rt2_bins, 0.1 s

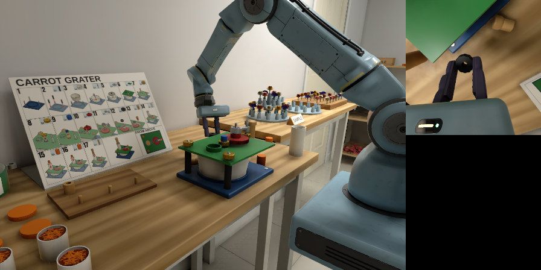R 553 35 87, -37 20 -91, 49 87 0, 26. Camera -3 691 328, 64 -72 -28, -75 -67 2

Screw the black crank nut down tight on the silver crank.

0 119 130 146 130 127 125 197
